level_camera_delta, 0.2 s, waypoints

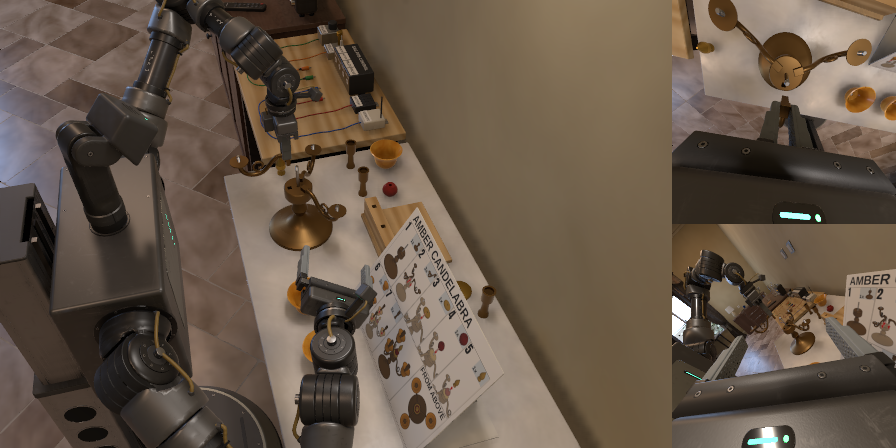R -8 880 748, 1 7 100, 91 42 -4, 110. L -127 948 1152, 1 100 0, 27 -1 -96, 14. Base. Camera 1215, -1 72 69, 100 1 0

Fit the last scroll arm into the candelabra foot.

R500500500 L499503500500500500486 B500500500
